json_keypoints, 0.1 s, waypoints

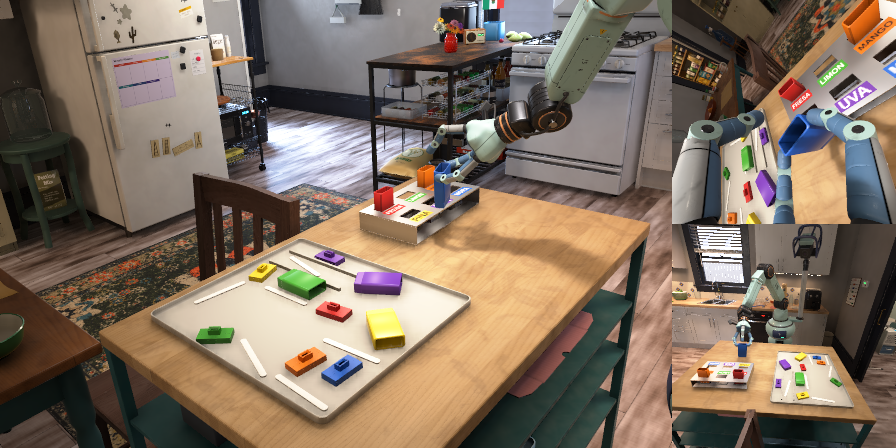R 622 -181 182, 83 18 -53, -49 -23 -84, 57, tips 0 -34 146, 32 19 147, -32 19 147. Base. Camera -38 828 574, 64 -65 -40, -73 -68 -6
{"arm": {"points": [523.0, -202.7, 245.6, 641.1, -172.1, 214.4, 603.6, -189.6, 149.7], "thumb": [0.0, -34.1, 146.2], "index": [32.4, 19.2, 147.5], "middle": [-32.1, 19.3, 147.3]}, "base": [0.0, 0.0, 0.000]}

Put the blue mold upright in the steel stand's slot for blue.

{"arm": {"points": [550.2, -265.5, 247.7, 669.7, -255.7, 216.6, 640.7, -265.2, 163.1], "thumb": [0.0, -34.3, 146.3], "index": [26.4, 17.1, 146.3], "middle": [-25.1, 16.2, 145.3]}, "base": [0.5, -0.4, 0.000]}
